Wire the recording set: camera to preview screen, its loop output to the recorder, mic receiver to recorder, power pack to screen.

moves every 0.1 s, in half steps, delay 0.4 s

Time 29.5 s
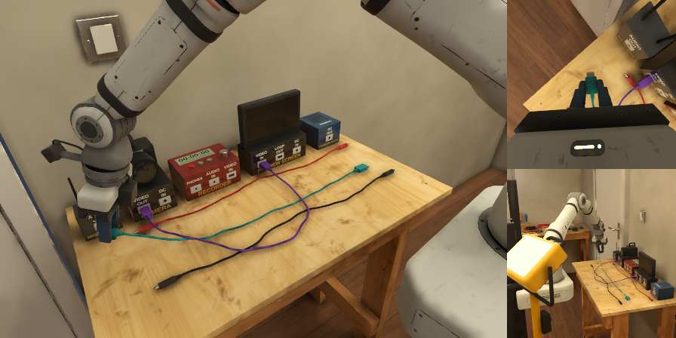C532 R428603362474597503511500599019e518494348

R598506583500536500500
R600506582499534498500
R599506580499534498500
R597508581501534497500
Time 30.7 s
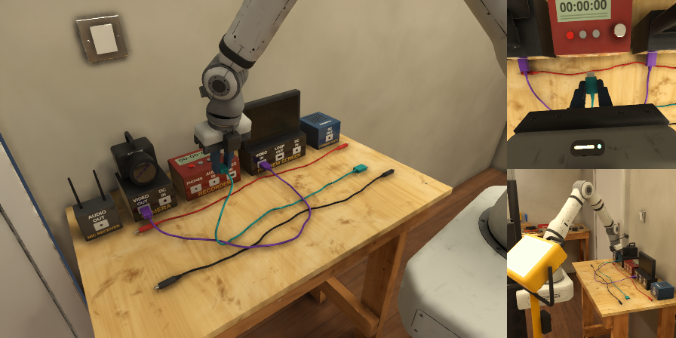C532 R479603410485597521584501555019e541476366

R497516514501500502500
hold
hold
hold
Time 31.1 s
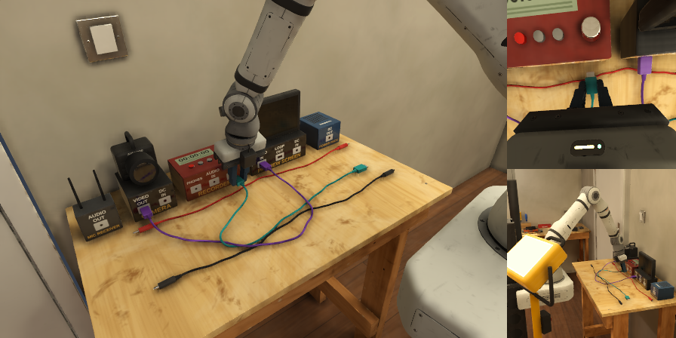C532 R484618418487597522585500553019e537484375

R500500504
R498500511
R495500515
R492500514
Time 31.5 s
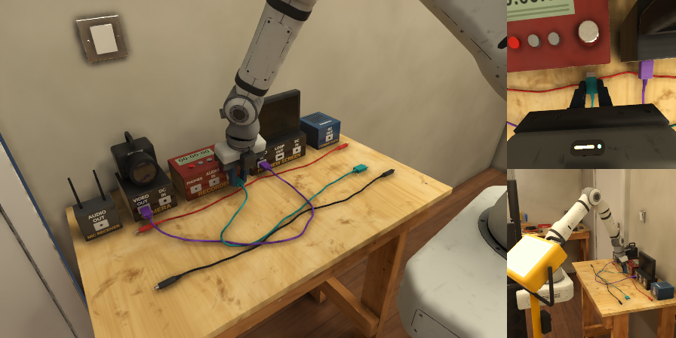C532 R484619419486597522585501553019e537486377

R492498514
R491498516
R490500519501500502500
R487500522503500503500
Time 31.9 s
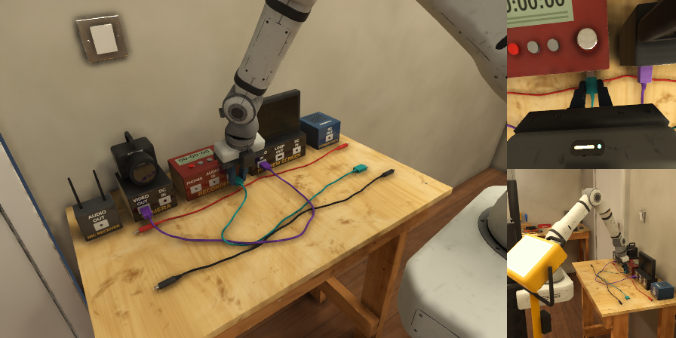C532 R483619421486597522585501553019e536487378

R486500525
R484500525506500504500
hold
hold
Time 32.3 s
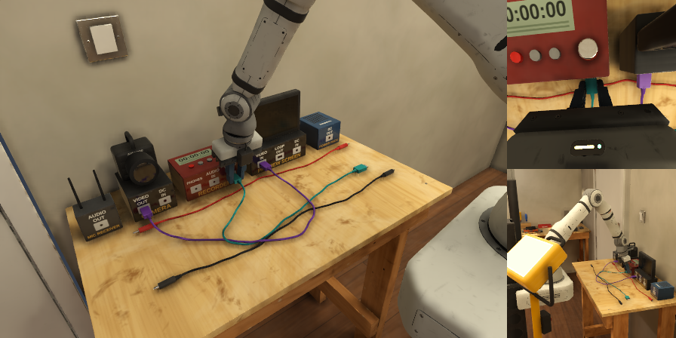C532 R482619423486597521585501553019e536488379

R489500517503500503500
R495500508501500502500
R498500501
R501500497500500500500
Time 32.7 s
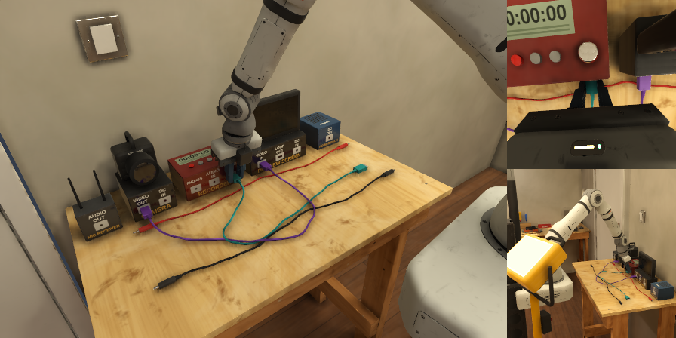C532 R482619424486597522585500553019e536489379

R502500495
hold
hold
R502500495500500500515
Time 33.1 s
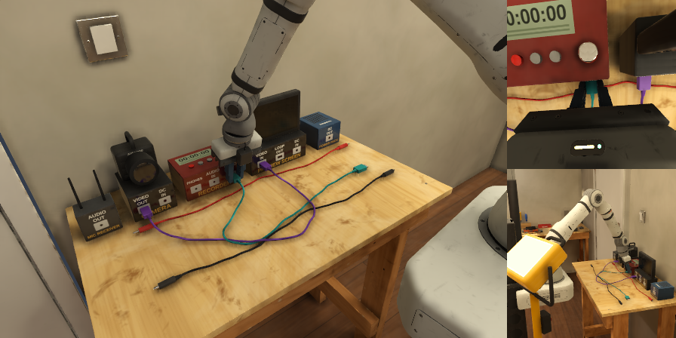C532 R482619424486597522585501553019e536488379

hold
R501498497
hold
R506488498500502500500
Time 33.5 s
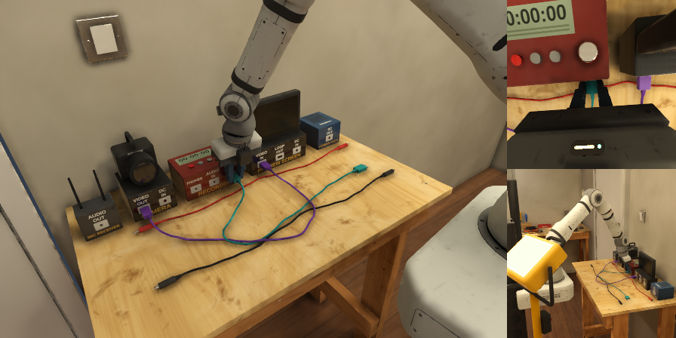C532 R482619424486597522585501553019e536488379

R514470491500506500500
R534458487500516500500
R559462486500530500500
R583472494500544500500
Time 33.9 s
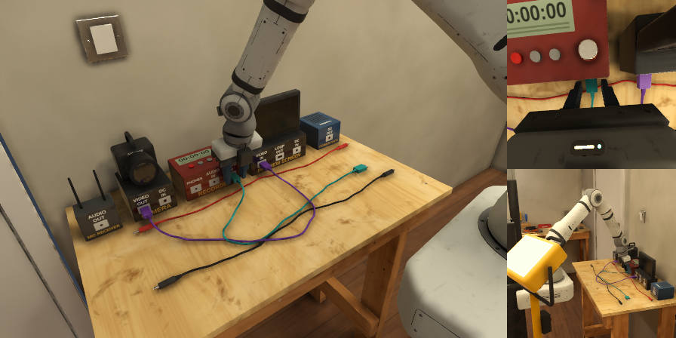C532 R482619423486597522585501552034e536488379

R598482503500554500500
R604490514497558499500
R604496520499558498500
R605500524500558500500
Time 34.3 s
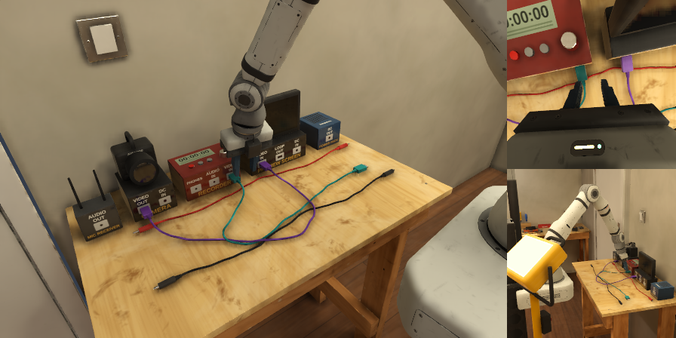C532 R491611421489597524592501539034e541481375

R605500524500558500500
R605500524500558500500
R604500525499556498500
R605500522499556498500
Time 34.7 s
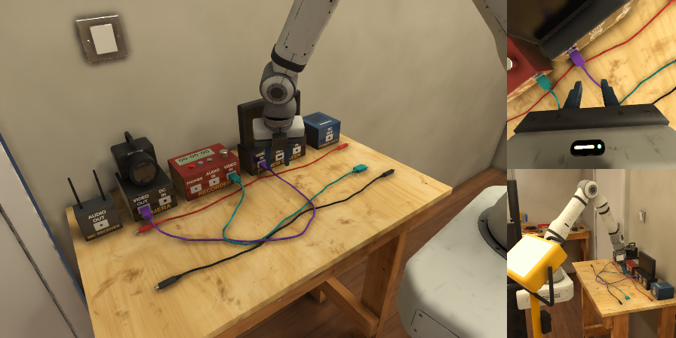C532 R512609424500597526600501499034e550475376

R605500524499558498500
R604504520502558499500
R600510520502556499500
R587518516499550498500
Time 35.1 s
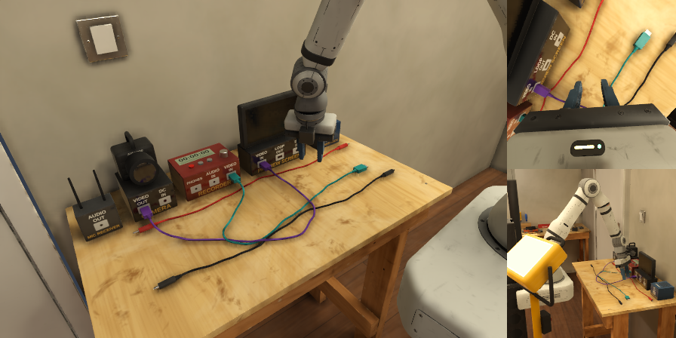C532 R534610429510597523591501459034e558472380

R571524513499542498500
R552524508500532500500
R536520504502522499500
R520510501502514499500
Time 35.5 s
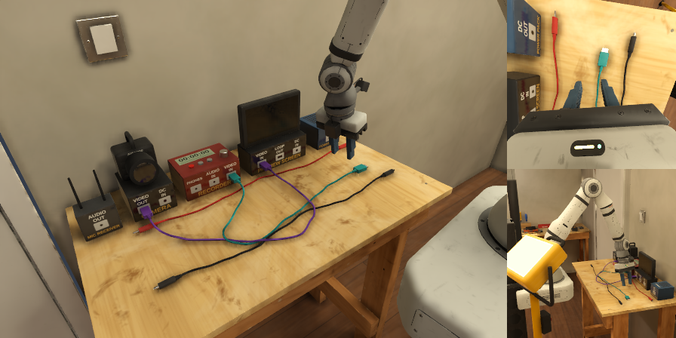C532 R555611434518597518568501426034e566472386

R507504502
hold
hold
hold
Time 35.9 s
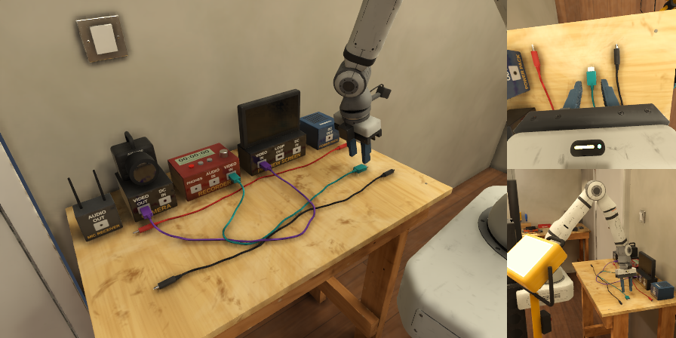C532 R565616436522597513551501414034e570475392

R501522502499498498494
R504544505
R504548505
R501534502
R499516498
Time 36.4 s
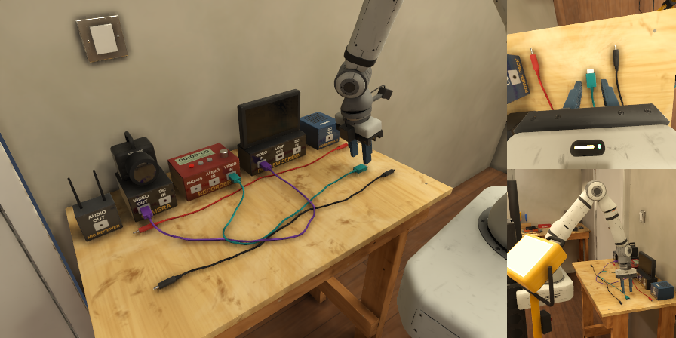C532 R565616436522597513549501413034e570475393

R500506500500500500471
hold
hold
hold
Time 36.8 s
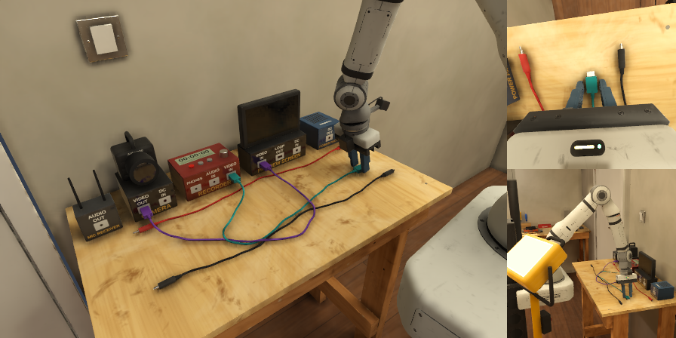C532 R566624436523596513550500413028e567481398

R500496500500498500500
R497482503500492500500
R494466507500484500500
R487460511500468500500
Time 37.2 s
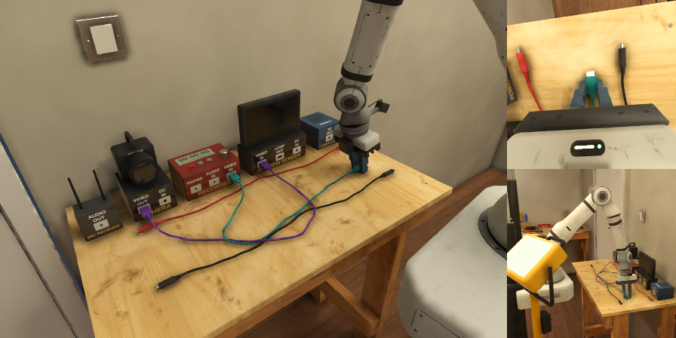C532 R566625436523596513550500413019e567481399

R480462516500452500500
R476466522500442500500
R472468523500438500500
R470470522500434500500
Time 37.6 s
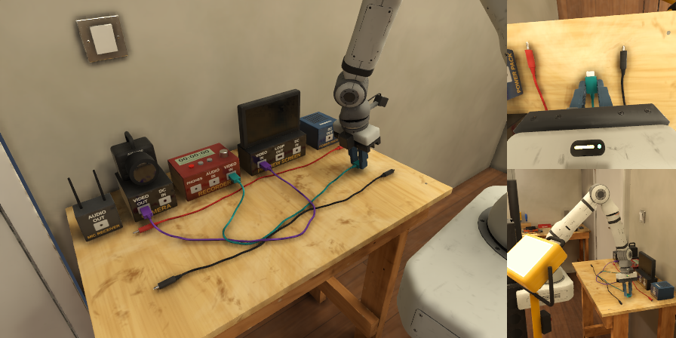C532 R565620437522596515557500418019e568479397

R467472519500434500500
R463476514500434500500
R456480508500434500500
R444488500500434500500
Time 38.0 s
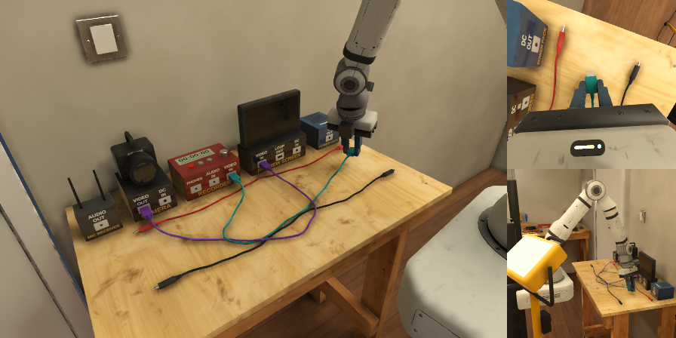C532 R559614442514597522585500448019e570474392

R434496491500436500500
R424504480500436500500
R417510474500438500500
R413518473500444500500
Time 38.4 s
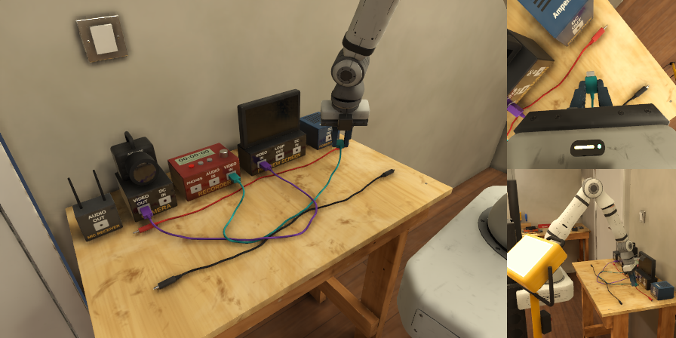C532 R551609444502596526600500493019e571472388

R412524478500452500500
R418532488498468501500
R429536499
R452532508500496500500
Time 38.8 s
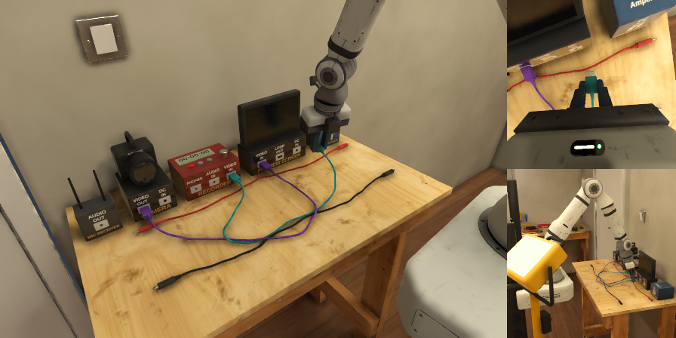C532 R535610440491596525593499536019e567472387

R471522513
R489510511
hold
R500500500
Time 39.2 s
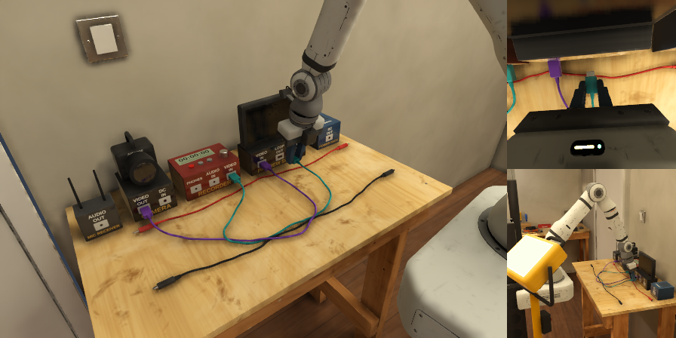C532 R519617438487597522585500553019e557478389

hold
hold
R500498504
R498498511499500503500
R495498515
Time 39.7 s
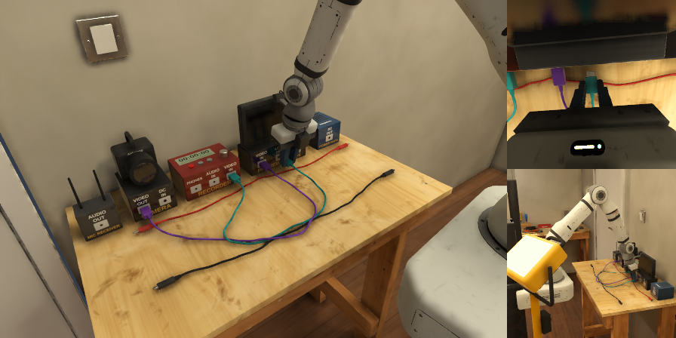C532 R517619440487597522585499553019e554482390

R494500513
R492500512
R490500514502500499500
R490498519503500501500
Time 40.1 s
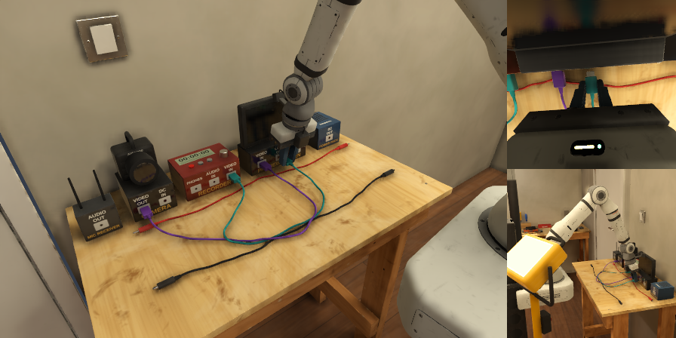C532 R516619441486597522585500553019e554482391

R487500522505500502500
R483500528506500504500
R481500529
R484500525506500504500
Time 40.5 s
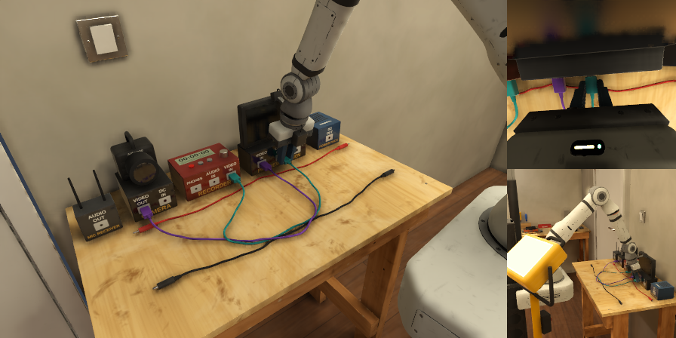C532 R515619443487597522585500553019e554483392

hold
R489500517503500503500
R495498508
R498498501501500502500
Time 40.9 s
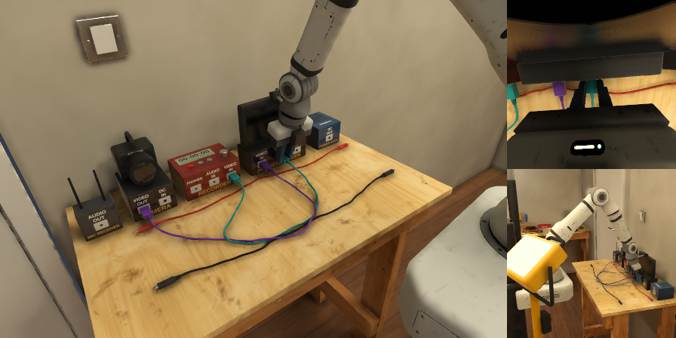C532 R515619444486597522585500553019e553484393

R500498496
R502498495
hold
hold
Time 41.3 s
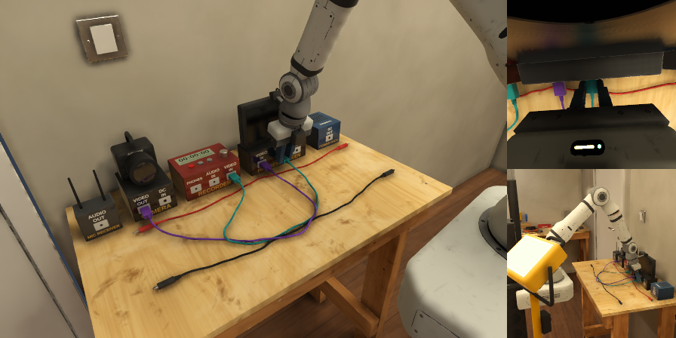C532 R515619444486597522585500553019e554484392

R502498495499500498515
hold
hold
hold
hold
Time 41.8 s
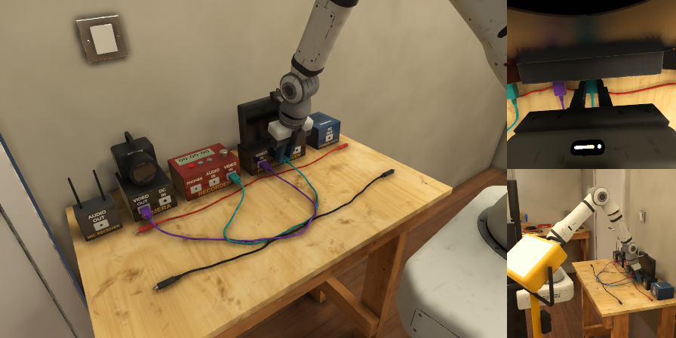C532 R515619444486596522585500553019e554483392

hold
R505490496500502500500
R512472493500506500500
R528460489500518500497
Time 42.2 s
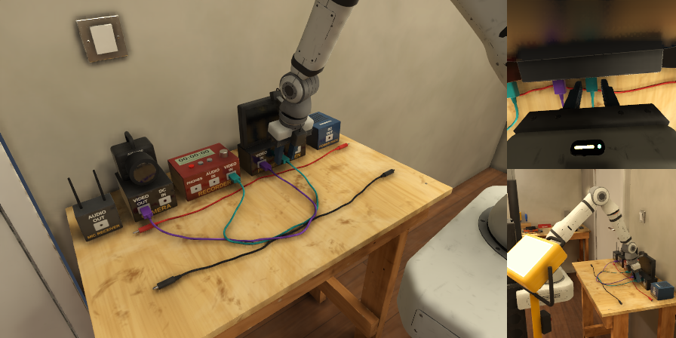C532 R515619444486597522585500553034e554483392

R548464490500534500500
R563474497500548500500
R573480506500558500500
R577486516500564500497
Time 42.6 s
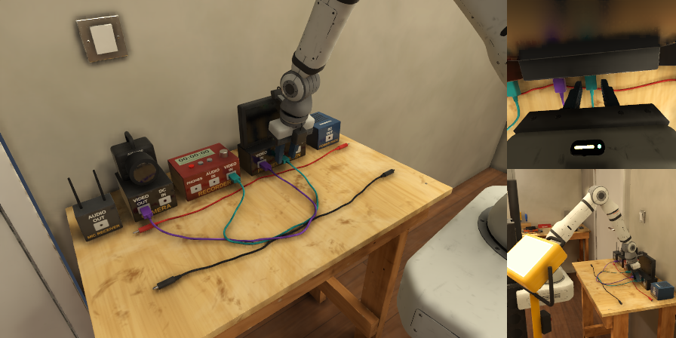C532 R516616443487597522586500552034e555481391

R577492528500566500500
R574498538500566500500
R574500542500566500500
R572502543500564500496
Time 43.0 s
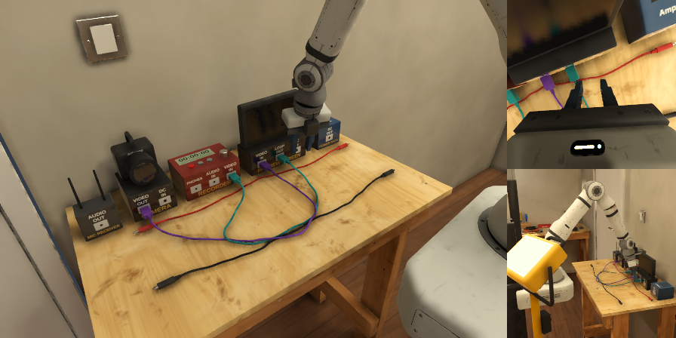C532 R528610442494597525597500523031e561475387

R568506545500564500500
R561510547499564498500
R552516551499564498500
R540520549500556500500
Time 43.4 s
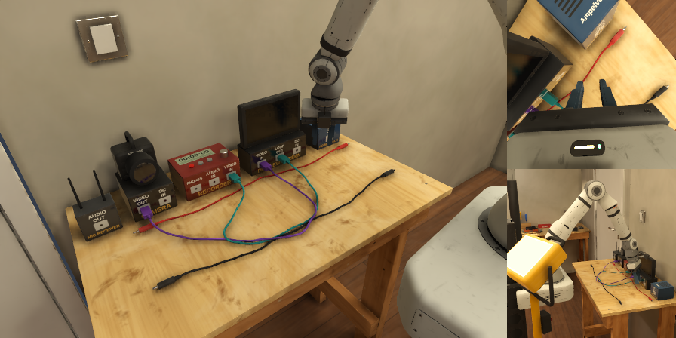C532 R543609449506597525597500476028e566475391

R527522543500546500500
R519516533500534500500
R510512522500524500500
R507506512502514499500
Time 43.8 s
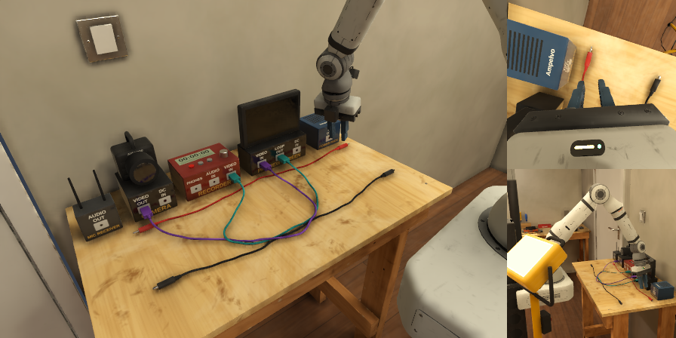C532 R556612459517597519577500436024e570480398

hold
R501500502500500500500
hold
hold
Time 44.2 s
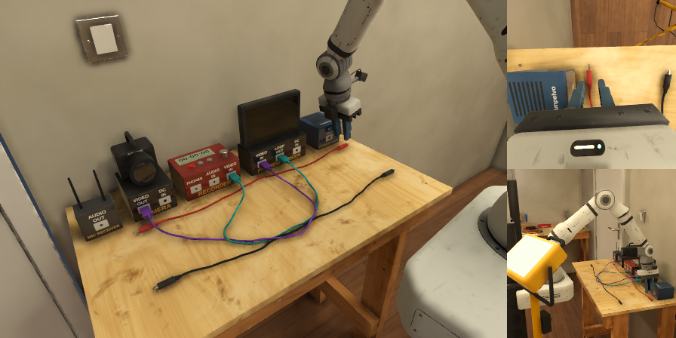C532 R560615467521597514557499418024e570486405

hold
R501520504502502499495
R503542507
R502548506
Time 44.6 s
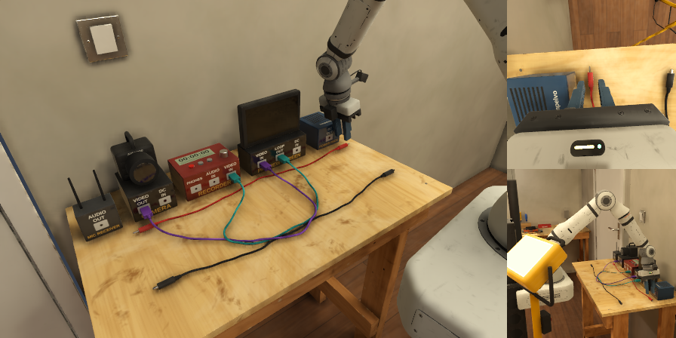C532 R561616467521597514555500416024e570487405

R501536502
R502518499
R500506500500500500480
hold
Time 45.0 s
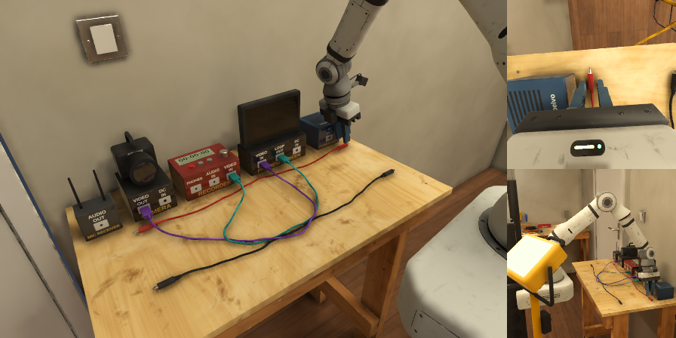C532 R561620468522597514554500416019e570489408

hold
hold
R505498502
R522492513
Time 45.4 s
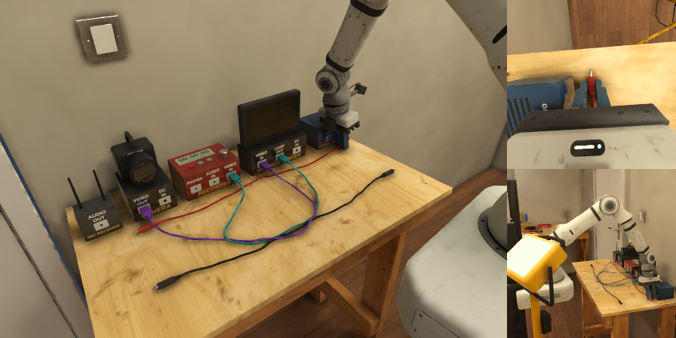C532 R561625469522597514554500416011e569493410

R542488525
R558488536
R567492541
R569488540
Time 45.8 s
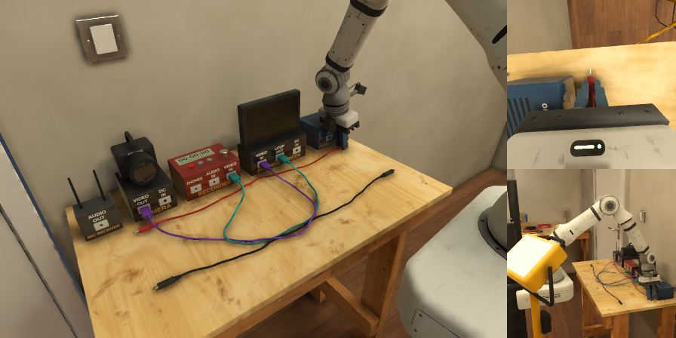C532 R561625469522597514554500416010e569493410

R562480534502498499500
R545466511502488499500
R528456485500476500500
R524450463500458500500
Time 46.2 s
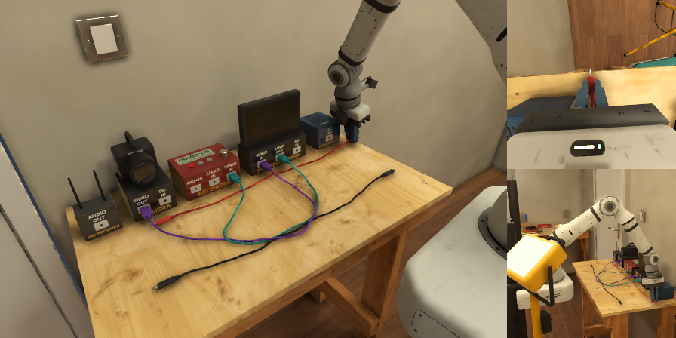C532 R572623475522597514554500416010e576493412

R528450451500444500500
R534450444499438498500
R533450440499436498500
R523452436500434500500
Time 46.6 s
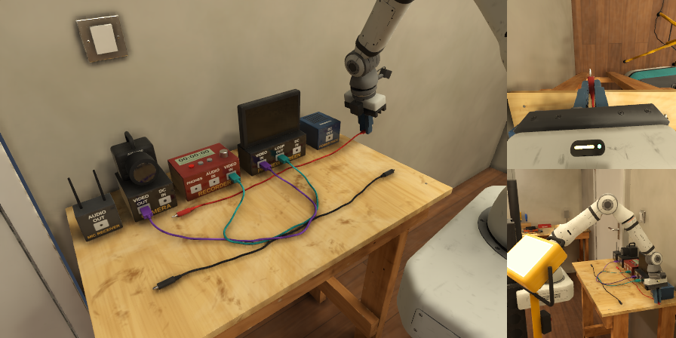C532 R581617478520597516561500421010e583488411

R509452433498432501500
R479460429497438499500
R445470429499446498500
R413484435500460500500
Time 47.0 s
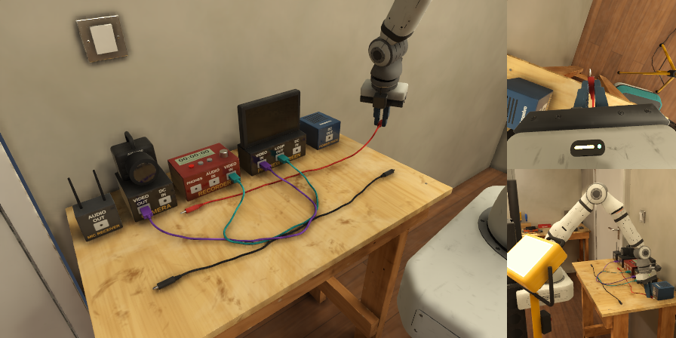C532 R588606467512596523588500453010e589475399

R396494441498472501500
R388502447498478501500
R386504449498480501500
R386502449500482500500
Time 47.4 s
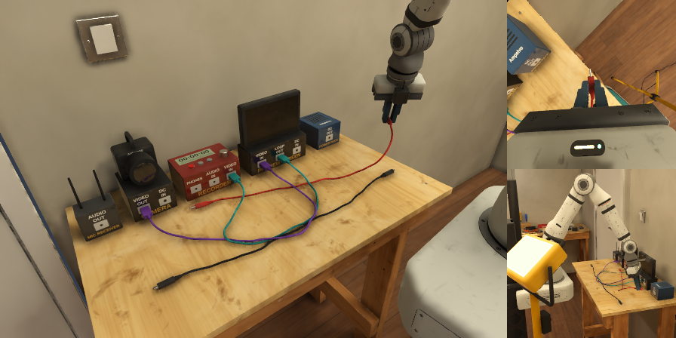C532 R584598453502596526600500494010e592465385

R386502447500482500500
R386502447501480502500
R388502447499480503500
R388502448498482501500
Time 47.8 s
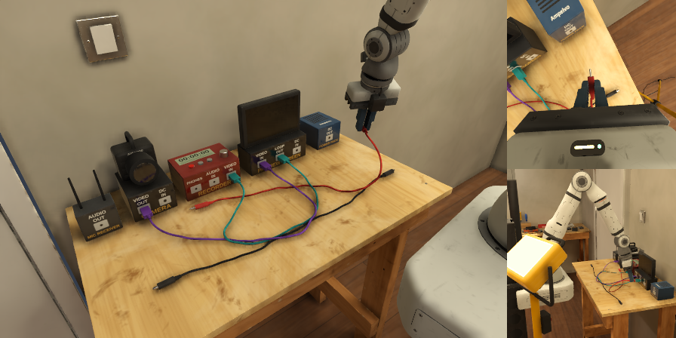C532 R563597441497597526599500512010e583463379

R386502447498482501500
R386502447499482503500
R388502447499480503500
R388502448500480500500
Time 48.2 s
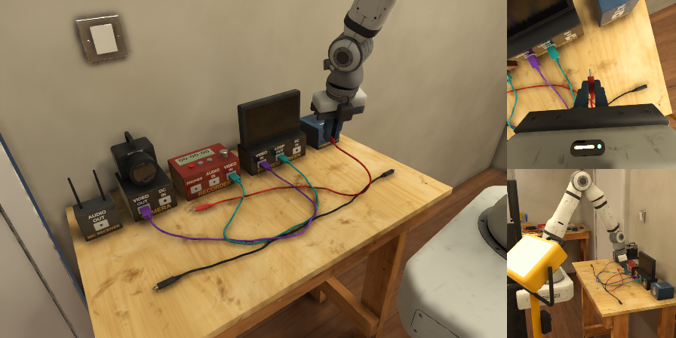C532 R540598430494596526597500526010e573463374

R386502449500482500500
R387510451500482500500
R390520458499484503500
R397544477499488503500
